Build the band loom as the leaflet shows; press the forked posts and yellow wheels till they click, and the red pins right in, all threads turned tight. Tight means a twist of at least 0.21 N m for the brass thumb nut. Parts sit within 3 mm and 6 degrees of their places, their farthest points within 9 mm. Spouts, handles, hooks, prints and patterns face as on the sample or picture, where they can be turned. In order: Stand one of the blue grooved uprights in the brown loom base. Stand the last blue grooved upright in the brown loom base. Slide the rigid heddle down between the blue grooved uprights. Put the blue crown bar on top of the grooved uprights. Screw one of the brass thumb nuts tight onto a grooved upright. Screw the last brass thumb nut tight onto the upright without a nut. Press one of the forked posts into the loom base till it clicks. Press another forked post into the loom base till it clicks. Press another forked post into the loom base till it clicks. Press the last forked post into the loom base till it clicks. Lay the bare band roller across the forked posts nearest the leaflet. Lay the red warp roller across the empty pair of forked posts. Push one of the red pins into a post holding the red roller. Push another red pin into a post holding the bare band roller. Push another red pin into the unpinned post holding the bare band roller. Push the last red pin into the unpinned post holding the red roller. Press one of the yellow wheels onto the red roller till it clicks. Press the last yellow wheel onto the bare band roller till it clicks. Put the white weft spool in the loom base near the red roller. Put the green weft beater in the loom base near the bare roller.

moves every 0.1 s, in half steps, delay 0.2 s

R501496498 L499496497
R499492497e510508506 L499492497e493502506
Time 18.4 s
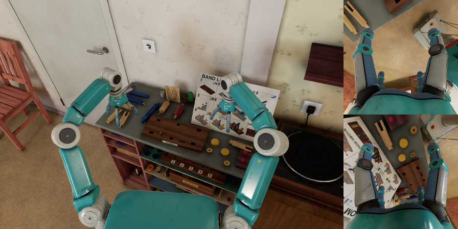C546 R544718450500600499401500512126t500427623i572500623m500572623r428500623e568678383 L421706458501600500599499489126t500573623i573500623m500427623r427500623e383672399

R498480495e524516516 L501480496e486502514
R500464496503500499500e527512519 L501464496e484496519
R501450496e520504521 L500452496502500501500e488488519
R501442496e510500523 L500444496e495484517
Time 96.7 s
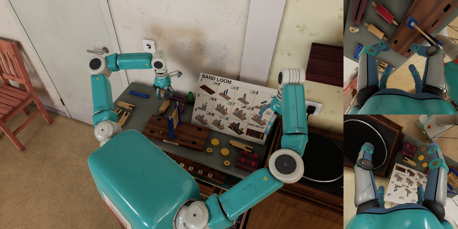C546 R585689416500600499432500573126t500427623i572500623m500572623r428500623e569667353 L467714500500600505589502454060t500536623i537500623m500463623r463500623e397667496

L430528599499416497500
L431538597501416498500
L434548594501416498500
L438556591500416496500
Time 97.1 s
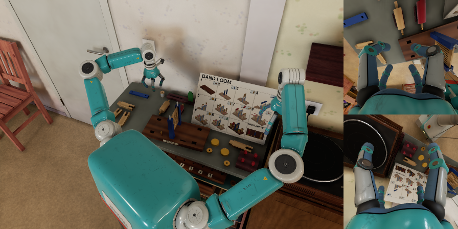C546 R584689416500600499432500573126t500427623i572500623m500572623r428500623e569667353 L451718522500600503599500516060t500536623i537500623m500463623r463500623e385673496

L439562588499418497500
L441568584499418497500e496516505
L442576580501416498500
L446580575501416498500
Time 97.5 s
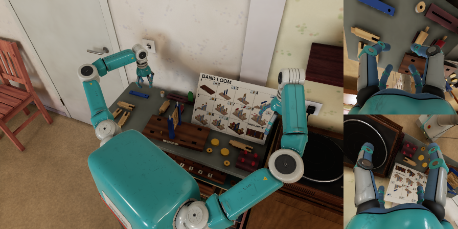C546 R584689416500600499432500573126t500427623i572500623m500572623r428500623e569667353 L437732542500600502570499572060t500536623i537500623m500463623r463500623e381679497

L449586574498416499500
L453588569498418499500
L456586562498422499500
L463574550500434500500
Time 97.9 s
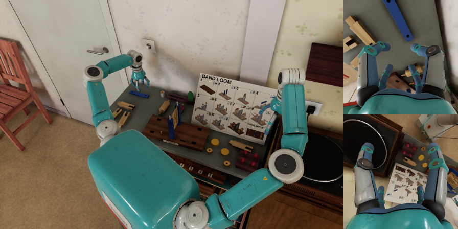C546 R584689416500600499432500573126t500427623i572500623m500572623r428500623e569667353 L425750559500600501513500599060t500536623i537500623m500463623r463500623e383684500

L472560538500448500500
L484538524500466500500
hold
L498498499
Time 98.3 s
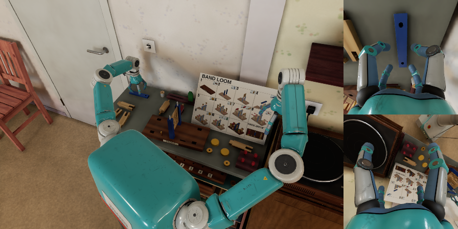C546 R585689416500600499432500573126t500427623i572500623m500572623r428500623e569667353 L418766569500600499467500594060t500536623i537500623m500463623r463500623e391692504

hold
hold
L498500499
L498506499
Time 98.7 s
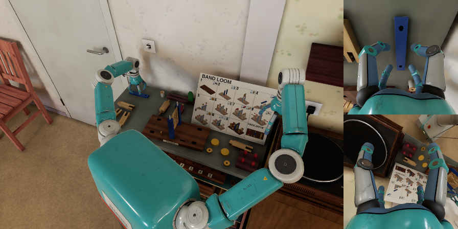C546 R584689416500600499432500573126t500427623i572500623m500572623r428500623e569667353 L418767569500600500465500593060t500536623i537500623m500463623r463500623e392694505

L498516499
L498524499
L498526499502502501500
L498522499
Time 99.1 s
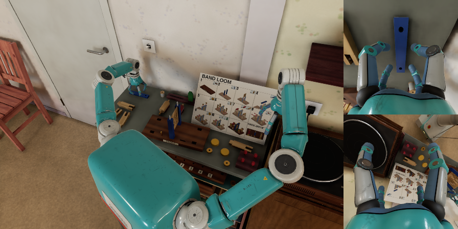C546 R584689416500600499432500573126t500427623i572500623m500572623r428500623e569667353 L418769570500600500465500594060t500536623i537500623m500463623r463500623e392695505

L498514499500500500500
L498504499
hold
hold
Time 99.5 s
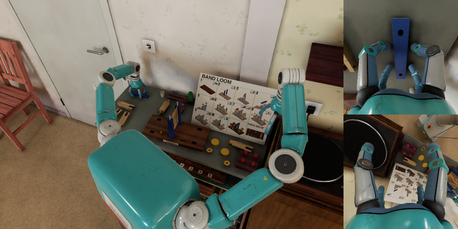C546 R585689416500600499432500573126t500427623i572500623m500572623r428500623e569667353 L417774570499600500465500594060t500536623i537500623m500463623r463500623e393697506

L498498499t500495500i495500500m500505500r505500500
L498500499t500488500i488500500m500512500r512500500
Lt500488500i488500500r512500500
Lt500497500i497500500m500503500r503500500
Lt500489496i484500494m500516494r517500494
Lt500476487i466500480m500534480r534500480
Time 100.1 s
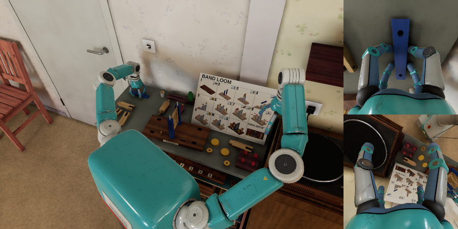C546 R585689416500600499432500573126t500427623i572500623m500572623r428500623e569667353 L417774570499600500465500594042t500527623i528500623m500472623r472500623e393697506

L499496497t500465476i454500462m500545463r545500462
L499484497t500466475i456500461m500544461r544500461
L501468498500502500500t500467476e501480496
L513452499500506500500
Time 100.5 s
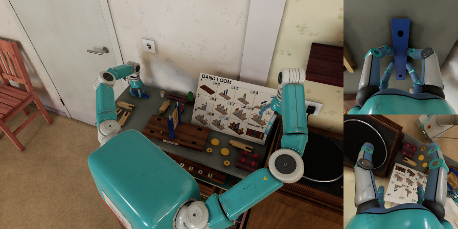C546 R585689416500600499432500573126t500427623i572500623m500572623r428500623e569667353 L417775570499600500465500594033t500523622i524500622m500476622r476500622e393697506

L529440498500514500500m500544462
L548432489500524500500t500468477
L564430474500532500500
L574430454500540500500
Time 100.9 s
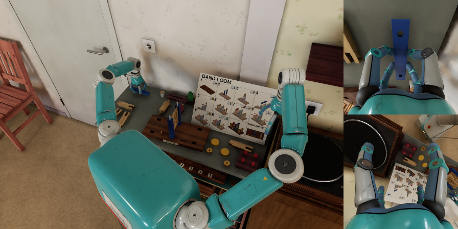C546 R585689416500600499432500573126t500427623i572500623m500572623r428500623e569667353 L421766569499600500470500596033t500522621i524500622m500476622r476500622e394693505

L576432438500546500500
L573436424500546500500
L570440412500546500500
L566442406499546497500
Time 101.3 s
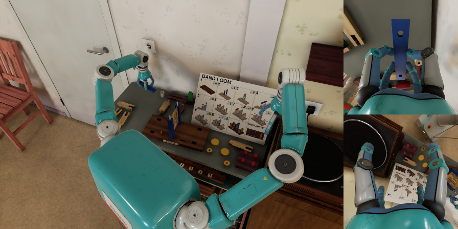C546 R585689416500600499432500573126t500427623i572500623m500572623r428500623e569667353 L436751561499600500499500600033t500522621i524500622m500476622r476500622e394685503

L561446402498546499500e494468487
L556450397500546500500
L553452394500548500500
L547454392498548499500
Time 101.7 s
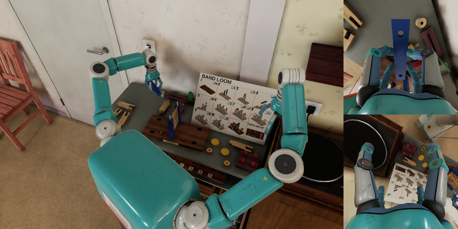C546 R584689416500600499432500573126t500427623i572500623m500572623r428500623e569667353 L451739541500600500534500594033t500522621i524500622m500476622r476500622e392678500

L546456391498546499500
L541460387500546500500e519472490
L538462384500546500500
L532464388497544501500
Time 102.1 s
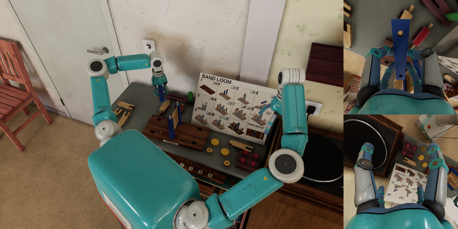C546 R585689416500600499432500573126t500427623i572500623m500572623r428500623e569667353 L463730518500600501565499576033t500522621i524500622m500476622r476500622e393673499

L526470396497540501500
L520478413498532499500
L513482434498526499500
L506490464500514500500
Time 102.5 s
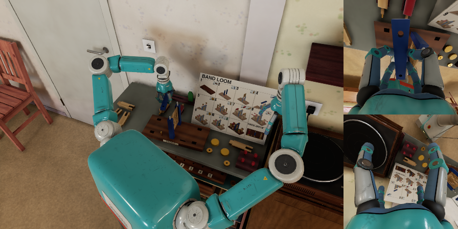C546 R585689416500600499432500573126t500427623i572500623m500572623r428500623e569667353 L471723494500600500586500551033t500522621i524500622m500476622r476500622e399667497

L503496488500504500500
hold
hold
L510500496499500502500
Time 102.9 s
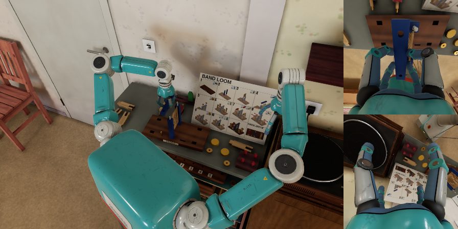C546 R585689416500600499432500573126t500427623i572500623m500572623r428500623e569667353 L473721485500600500592500540033t500522621i524500622m500476622r476500622e402666496

L523504492
L530510488499502504500e536492497
L529512488
L519508490
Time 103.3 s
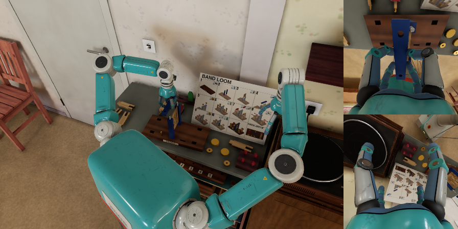C546 R584689416500600499432500573126t500427623i572500623m500572623r428500623e569667353 L476721484499600500592501540033t500522621i524500622m500476622r476500622e405665496

L508506497500500500500t500468478m500544461
L501506498
L499506497
L498508499
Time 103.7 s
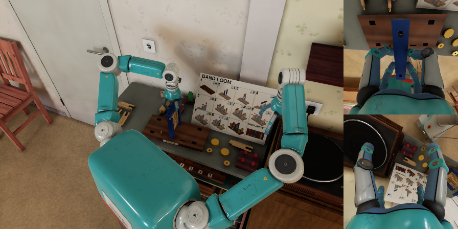C546 R585689416500600499432500573126t500427623i572500623m500572623r428500623e569667353 L480724483498600499592503539033t500522621i524500622m500476622r476500622e411665496

L498512499
L498516499
L498518499
L499516497
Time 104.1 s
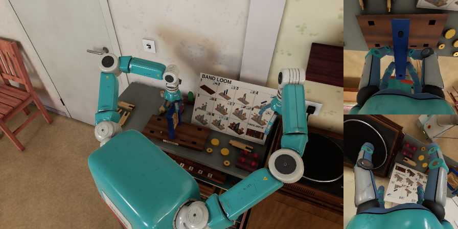C546 R585689416500600499432500573126t500427623i572500623m500572623r428500623e569667353 L480727483498600499592503539033t500522621i524500622m500476622r476500622e411666496

L499512497
L498506499
hold
hold
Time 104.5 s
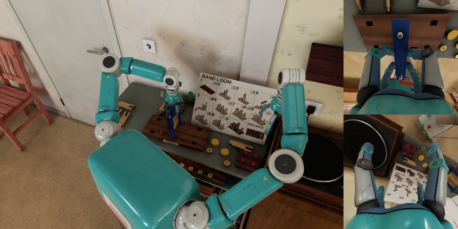C546 R585689416500600499432500573126t500427623i572500623m500572623r428500623e569667353 L480731483498600499592503539033t500522621i524500622m500476622r476500622e412667497

L498496499t500482491i473499485m500528484r528499484
Lt500500501i499500500m500501500r501500500
Lt500501500i501500500m500499500r499500500
Lt500502500i503500500m500497500r497500500
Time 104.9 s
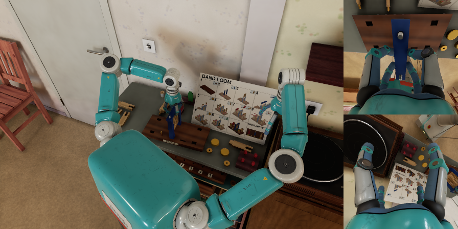C546 R585689416500600499432500573126t500427623i572500623m500572623r428500623e569667353 L480731483498600499592503539033t500523621i524500622m500476622r476500622e412667497

Lt500503499i503500500m500497500r497500500
Lt500506500i506500500m500494500r494500500
Lt500508501i507500501m500493501r492500501
Lr494500500
L501496498i503500501r497500501
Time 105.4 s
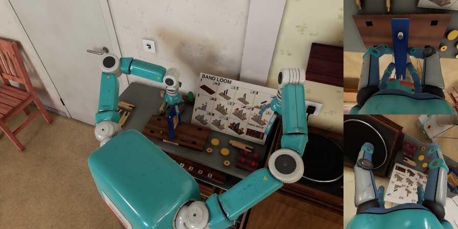C546 R585689416500600499432500573126t500427623i572500623m500572623r428500623e569667353 L480731483498600499592503539043t500528622i528500622m500472622r472500622e412667497

L501488498i501500500m500499500
L499480497
L496476499
L498476499
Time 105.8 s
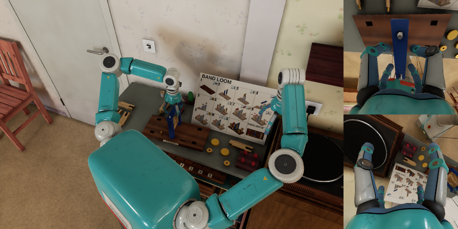C546 R585689416500600499432500573126t500427623i572500623m500572623r428500623e569667353 L481730483498600499592503539054t500534623i534500623m500467623r467500623e412667497

L498478499
L498478499
L498484499
L499492497
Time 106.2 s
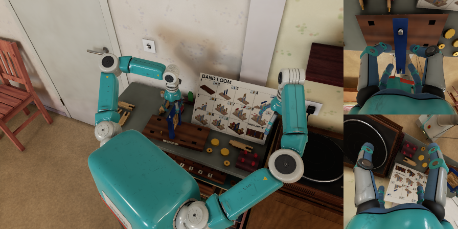C546 R585689416500600499432500573126t500427623i572500623m500572623r428500623e569667353 L480725483498600499592503539054t500534623i534500623m500467623r467500623e411666496

hold
hold
L517490485t500498500i498500500m500502500r503500499
L539486468t500496500i495500500m500505500r506500499
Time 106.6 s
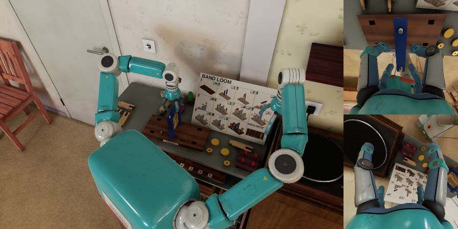C546 R585689416500600499432500573126t500427623i572500623m500572623r428500623e569667353 L480724482498600499592503539054t500534623i534500623m500467623r467500623e411665496

L558494452500502500500r505500500e567484484
L571508442500504500500t500496500i495500500m500505500r504500500e580486478
L577528436501504498500t500496500i496500500m500504500r504500500
L580548435t500500501i499500500m500501500r501500500
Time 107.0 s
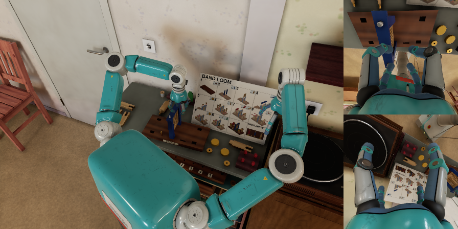C546 R585689416500600499432500573126t500427623i572500623m500572623r428500623e569667353 L488722477498600499592503538047t500531623i530500623m500470623r471500623e420663494

L576566438501502498500t500490497i485500495m500515495r515500495
L571576442t500498500i498500500m500501500r501500500
L562586447499504497500t500489496i485500494m500515494r515500494
L556590451500504496500t500503501i505500502m500495502r494500502
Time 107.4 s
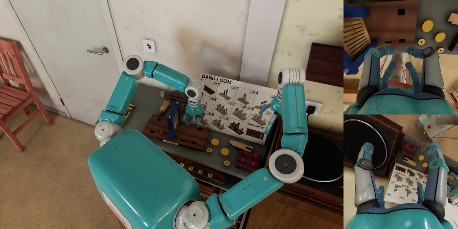C546 R585689416500600499432500573126t500427623i572500623m500572623r428500623e569667353 L508735462498600500593502536033t500524622i522500621m500478621r478500621e441665489

L549592457e570546470
L545588464501502498500
L533572470501504498500t500502501
L523554479
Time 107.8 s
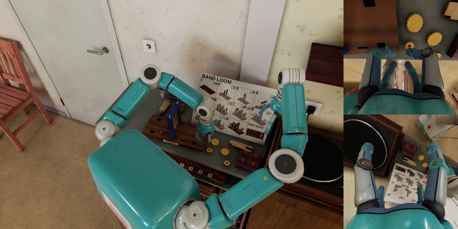C546 R585689416500600499432500573126t500427623i572500623m500572623r428500623e569667353 L520755452499600499594501534034t500525622i523500622m500477622r477500622e458675483

L511528489
hold
hold
L498496499
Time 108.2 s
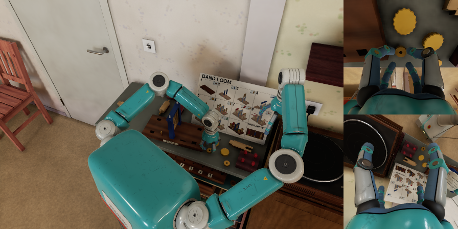C546 R585689416500600499432500573126t500427623i572500623m500572623r428500623e569667353 L525766448500600500595500533037t500526623i525500623m500475623r474500623e466683479

hold
L499504497501504498500
L497510497501506498500
L497520497500506500500
L498526499500506500500
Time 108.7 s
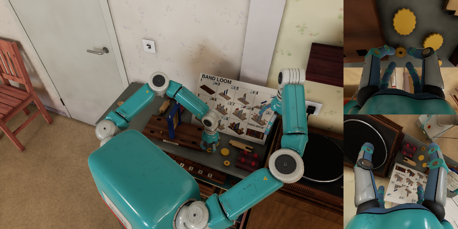C546 R585689416500600499432500573126t500427623i572500623m500572623r428500623e569667353 L525766448501600500595500532037t500526623i525500623m500475623r474500623e466683479

L498526499
L498520499
L499510497
hold
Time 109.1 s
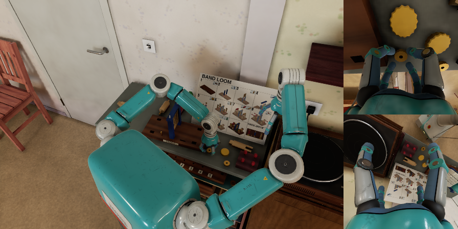C546 R585689416500600499432500573126t500427623i572500623m500572623r428500623e569667353 L524772448500600500596500528037t500526623i525500623m500475623r474500623e467686479

hold
hold
L498498499t500492500i492500500m500504500r508500500
L498500499t500490500i491500500r510500500
Lt500495500i495500500m500505500r505500500
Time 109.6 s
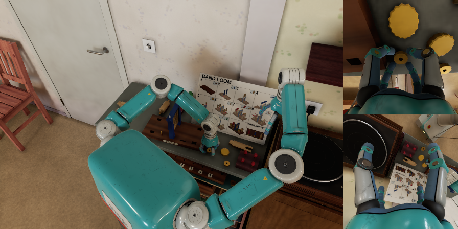C546 R585689416500600499432500573126t500427623i572500623m500572623r428500623e569667353 L524773448501600500596499528037t500525623i525500623m500475623r474500623e468687479

Lt500501500i495500500m500505500r505500500
Lt500500499i499500500m500501500r501500500
Lt500494498i493500497m500505498r507500497
L500496500t500490496i487500494m500511495r513500494
L498484499t500488496i483500492m500515493r517500492
L498470499i484500492
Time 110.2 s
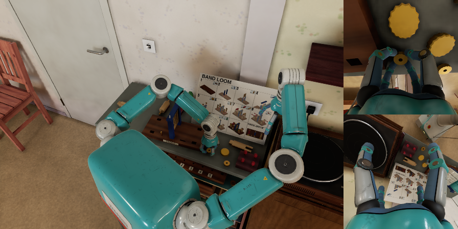C546 R585689416500600499432500573126t500427623i572500623m500572623r428500623e569667353 L524773448501600500596499528027t500519623i520500624m500479623r480500624e468687479

L497452503501488498500
L492436510500474500500t500490495
L482420519500454500500
L474410526500436500500
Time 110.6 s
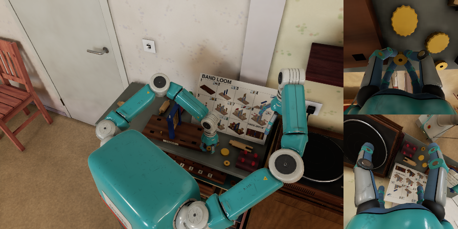C546 R585689416500600499432500573126t500427623i572500623m500572623r428500623e569667353 L524768448501600500595499531024t500517623i518500623m500480623r481500623e466684479

L468402537500420500500
L461400545500408500500e438426505
L455404553502402501500
L451410558502400501500
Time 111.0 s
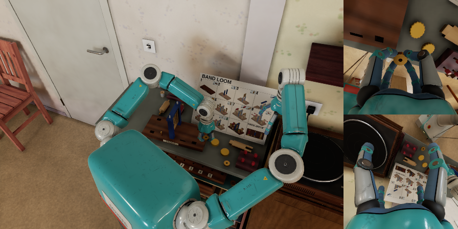C546 R585689416500600499432500573126t500427623i572500623m500572623r428500623e569667353 L519749454501600500572499570024t500517623i518500623m500480623r481500623e457671482

L444418564499400502500
L440428571500400500500
L435442575500400500500
L432454578500402500500
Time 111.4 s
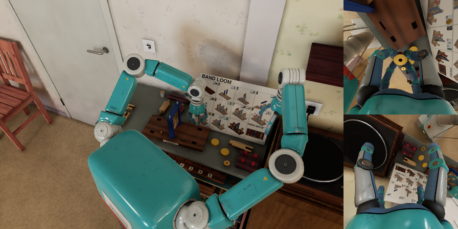C546 R585689416500600499432500573126t500427623i572500623m500572623r428500623e569667353 L508730467500600500505500600024t500517623i518500623m500480623r481500623e440658483

L432468578500408500500
L435480575502414501500i485499493r515499493
L447488563501428503500e452492502
L460492546500448500500i485499493r515499493e468494500
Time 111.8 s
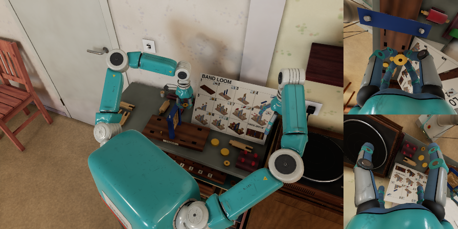C546 R585689416500600499432500573126t500427623i572500623m500572623r428500623e569667353 L494721484501600500437500578024t500517623i518500623m500480623r481500623e423653486

L478494523500472500500i485499493r515499493
L493498508i485499493r515499493
L500498500t500489495i485498493r515498493
L499498497502500501500i485498493r515498493
